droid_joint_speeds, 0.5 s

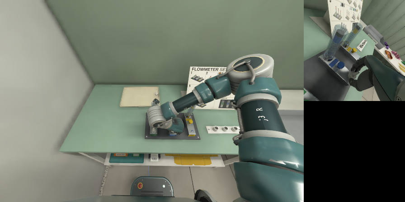R joints 98 22 -127 122 -103 96 2, 384 -119 924, 1 -2 -100, 18 -98 2, 19, tips 14 31 124, 23 65 125, 6 65 125, -10 43 56, -22 41 51. Torso joints 762. Base. Camera 131 -1 1478, 64 1 -77, 2 -100 0

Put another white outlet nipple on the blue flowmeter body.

[-0.04, -0.02, -0.02, -0.03, -0.04, -0.02, 0.01, 0.95, 0.000, 0.000, 0.000, 0.000, 0.000, 0.000, 0.000, 0.000, 0.000, 0.000, 0.000, 0.000, 0.000, 0.000, 0.000, 0.000, 0.000, 0.000, 0.000]
